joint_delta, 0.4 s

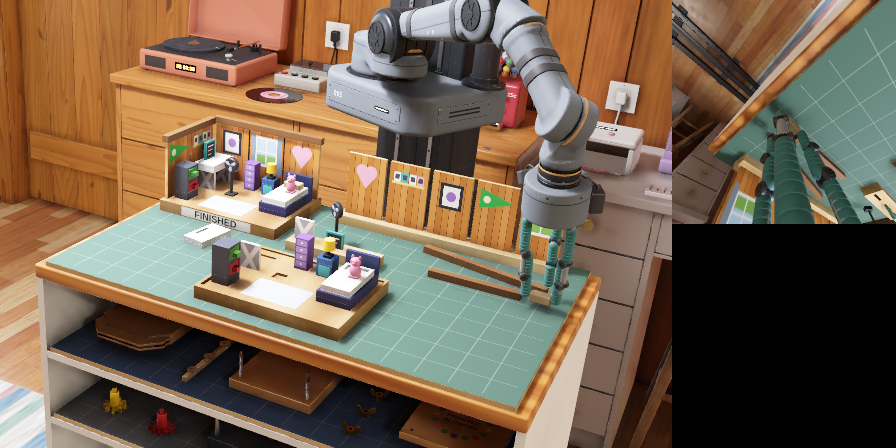R joints -56 -20 64 63 -10 70 -61, 220 577 43, -16 -6 -99, 91 37 -17, 42. Torso joints 836. Base. Camera 1374 1336 681, -62 -68 -38, -76 65 7

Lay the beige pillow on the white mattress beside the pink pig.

R563484409600482494463496 B500500500
